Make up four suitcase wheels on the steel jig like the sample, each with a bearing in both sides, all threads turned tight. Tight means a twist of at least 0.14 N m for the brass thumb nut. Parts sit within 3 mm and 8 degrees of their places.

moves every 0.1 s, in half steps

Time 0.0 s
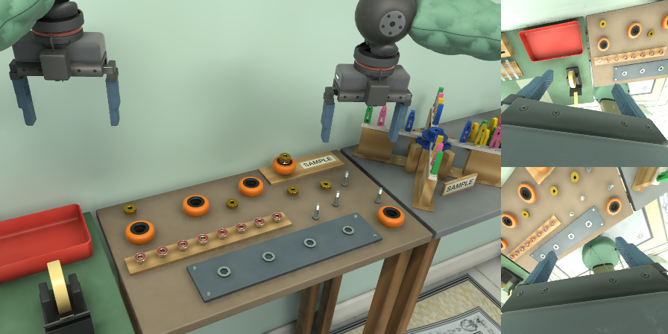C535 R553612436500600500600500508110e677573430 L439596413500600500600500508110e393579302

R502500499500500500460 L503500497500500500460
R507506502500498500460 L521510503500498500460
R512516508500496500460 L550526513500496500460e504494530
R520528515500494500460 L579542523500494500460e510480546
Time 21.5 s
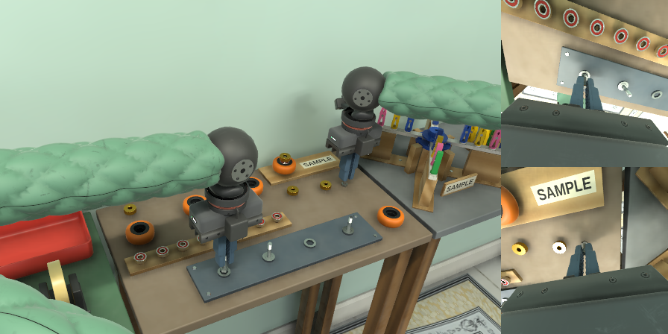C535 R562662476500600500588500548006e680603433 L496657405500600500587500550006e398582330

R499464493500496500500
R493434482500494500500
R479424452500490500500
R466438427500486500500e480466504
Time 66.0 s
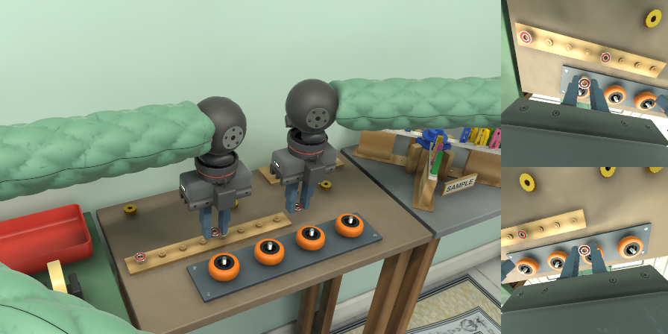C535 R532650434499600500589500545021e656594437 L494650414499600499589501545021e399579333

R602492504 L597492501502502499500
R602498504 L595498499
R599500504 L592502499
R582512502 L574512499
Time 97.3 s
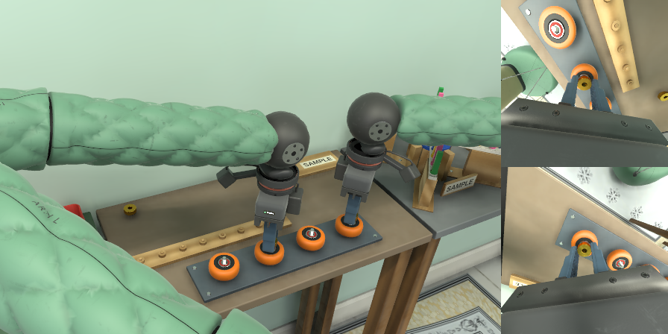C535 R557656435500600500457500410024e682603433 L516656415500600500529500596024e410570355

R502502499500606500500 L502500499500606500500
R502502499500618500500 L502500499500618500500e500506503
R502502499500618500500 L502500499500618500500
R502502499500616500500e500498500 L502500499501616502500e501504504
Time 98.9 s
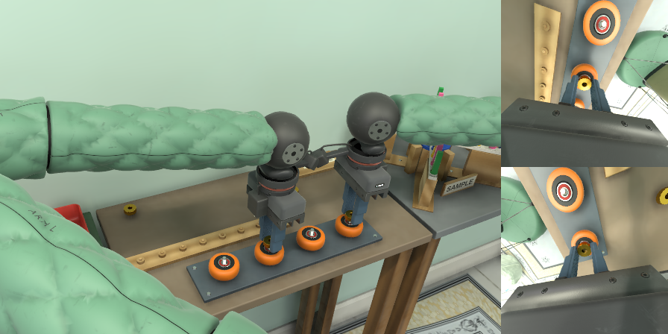C535 R557656435500600499473501596024e682603433 L517656415500600499542499409024e409575356

R500502500501616502500 L502500499503616500500
R500502500502618499500 L502500499502618499500e501504502
R500502500503616500500 L502500499500616500500
R502502499501618502500e503500500 L503500500500618500500
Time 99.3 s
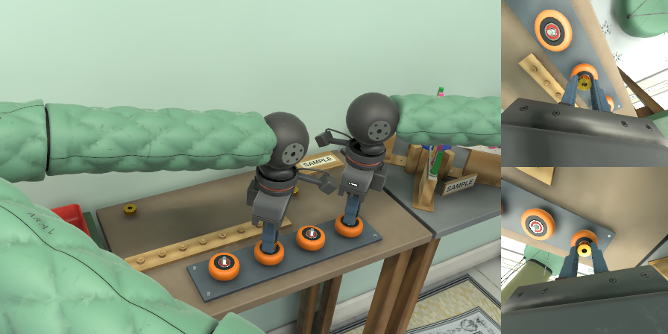C535 R557656435500600500552500585024e682602433 L516656415500600500461500408024e409576355

R503502500501616502500 L503502500500618500500e497506503
R503502500500618500500 L503502500502618499500
R502502499500618500500 L502502499502618499500e497508500
R502502499502618499500 L502500499502616499500
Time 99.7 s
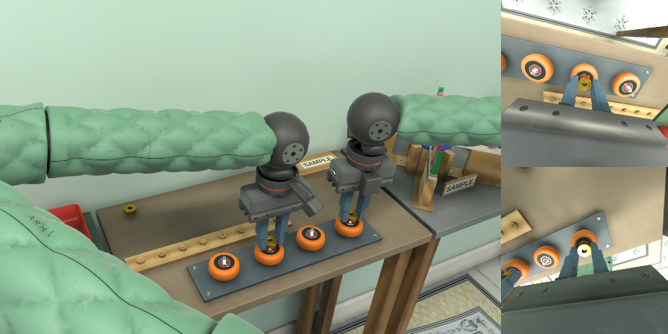C535 R557656435500600499598500519024e682602433 L516656415500600499406500466024e409577356

R502502499502618499500e498498501 L502500499502618499500e501506502
R503502500500620500500 L502500499502620499500
R503502500501618502500 L503500500500618500500e501502504
R503502500501606502500 L503500500500606500500
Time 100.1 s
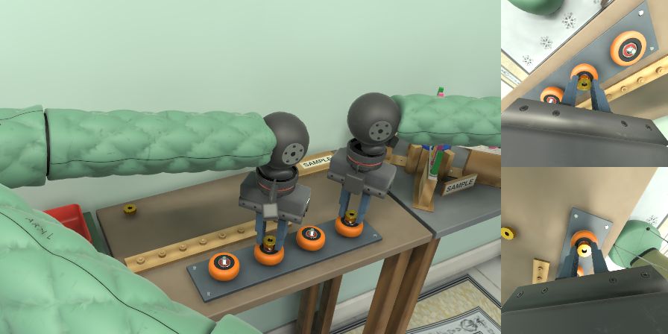C535 R557656435500600500580500441024e683603433 L516656415500600499411500547024e408578356

R503502500502566499500 L504500499500566500500
R502502499502528499500 L503500497502526499500
hold
hold
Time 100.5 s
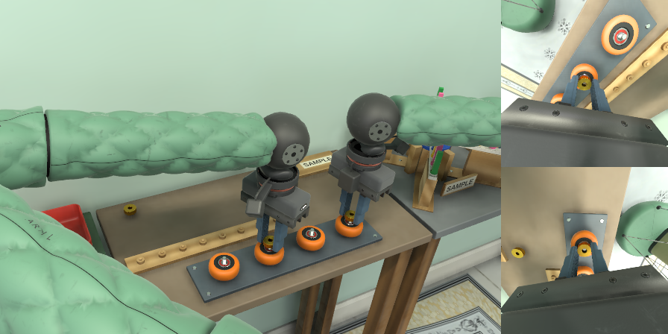C535 R557656435500600500566500425024e682603433 L516656415500600500423500563024e408579356

R503502500500498500510 L502500499500500500510
R503502500500498500509 L502500499500500500509
hold
hold
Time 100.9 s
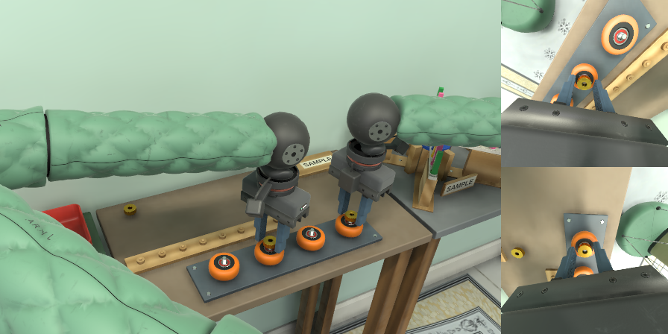C535 R557656435500600500567500426033e682603433 L516656415500600500423500563033e408579356

R502500499500490500500 L503502497500490500500
R500500497500450500500e498496501 L503502497500450500500e503494503
R500500497500408500500 L502500499500408500500
R502500499501388502500 L502498499500388500500e501494502
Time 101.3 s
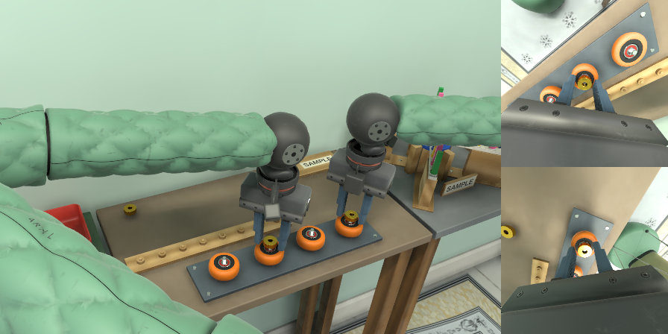C535 R557656435500600500592500460033e682602433 L516656415500600500403500526033e408578356

R502500499500382500500 L502500499500382500500
R503500497500382500500e498500501 L502502499500382500500e507492505
R502502499500380500500 L502502499500382500500
R502500499500384500500 L502500499500384500500e505492503
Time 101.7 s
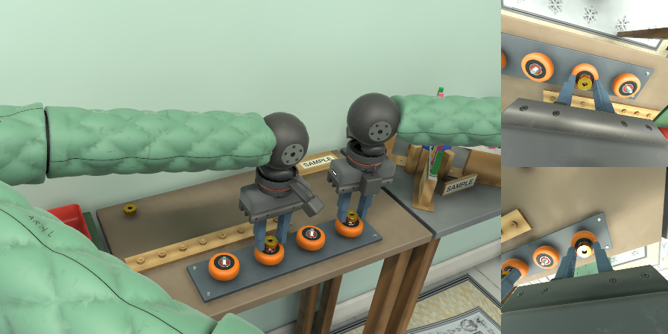C535 R557656435500600500591500541033e682602433 L517656415501600500416501446033e409577355

R502500499500382500500 L502500499500380500500
R502500499500384500500e498498501 L502500499500384500500e507494505
R503502497500384500500 L502500499498384501500
R502500499500384500500 L502500499498384501500e505492506
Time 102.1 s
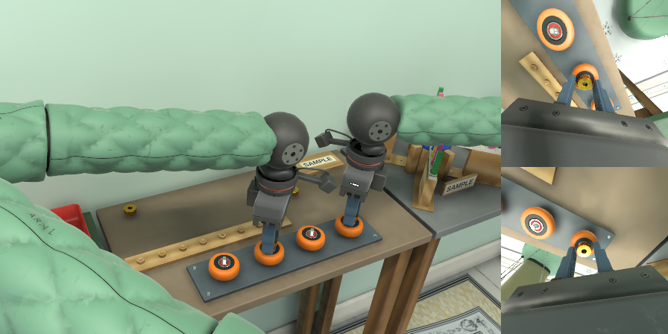C535 R557656435500600500532500595033e682602433 L517656415500600500483500401033e409576355

R502502499500382500500 L502502499500382500500
R502500499500380500500e497500500 L502500499501382502500e503492503
R503502497500382500500 L502500496500382500500
R502500499500382500500 L503500497500382500500e503494503
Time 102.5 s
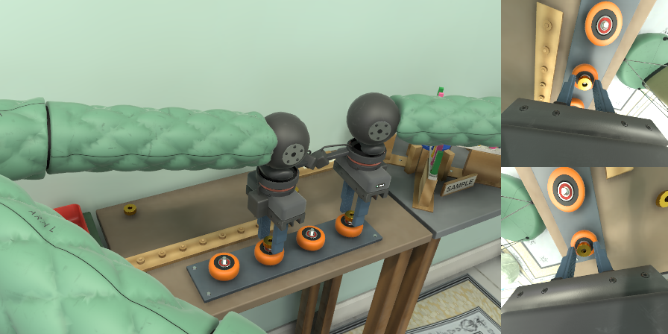C535 R557656435500600500451501587033e682602433 L517656415500600500561500421033e409575355

R502502499500382500500 L502502499500380500500
R502500499501382502500e498498501 L502500499500380500500e507490505
R502500499501380502500 L502500499500380500500
R502498499500382500500 L502500499500382500500e507490505
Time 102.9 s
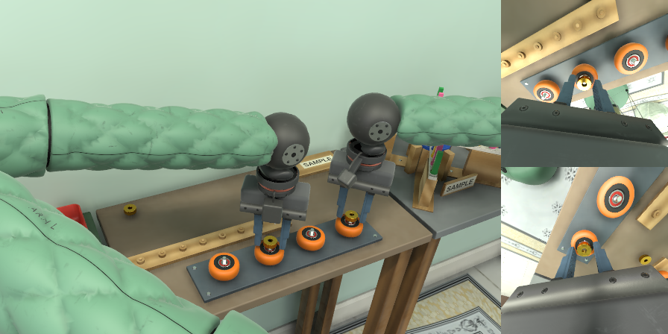C535 R557656435500600500403500523033e682602433 L517656415500600500600500492033e410573355

R502502499500384500500 L502500499500384500500
R502502499500382500500e498500501 L502500499500382500500e503494503
R503502497500382500500 L502502496500382500500
R502498499500382500500 L502500499500384500500e505490503
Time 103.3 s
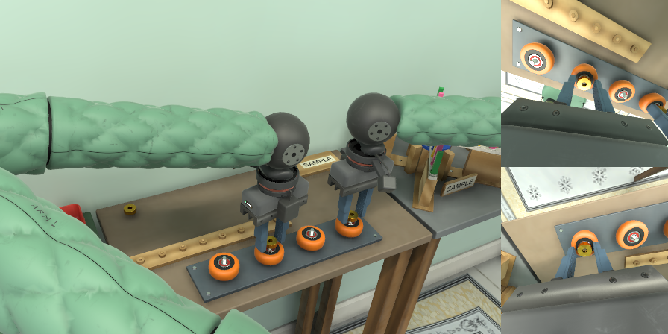C535 R557656435500600500418500443033e682602433 L516656415500600500572500569033e410572355

R502500499500380500500 L502500499500380500500
R502500499501388502500e500498500 L502500499500388500500e507490505
R502502496501426502500 L503500497500426500500
R503500497500468500500 L503500497500468500500
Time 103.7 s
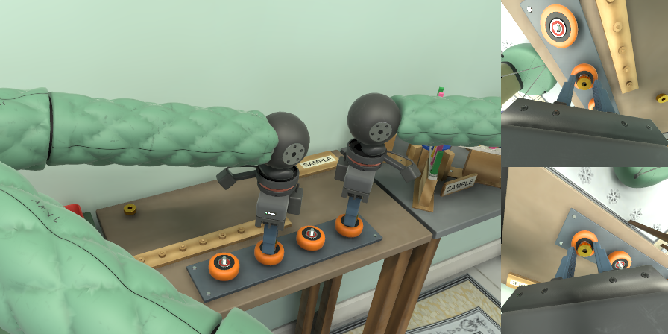C535 R557656435500600500468500405033e682602433 L517656415500600500517500599033e410570356

R502502499
hold
R502500499500500500477 L502500499500500500477
L502500499
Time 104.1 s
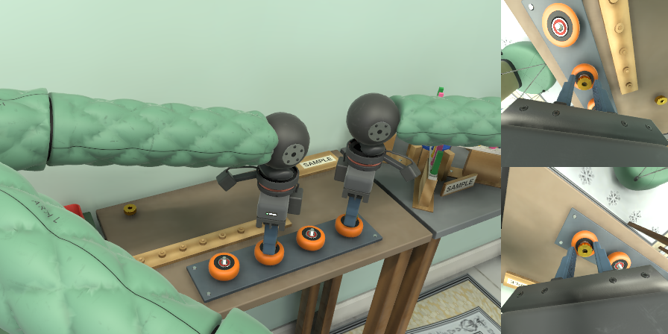C535 R557656435500600500469500405033e682602433 L517656415500600500516500599033e410570356

hold
hold
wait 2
R502502499500506500500 L502500499501506502500
R502502499500542500500 L502500499501542502500
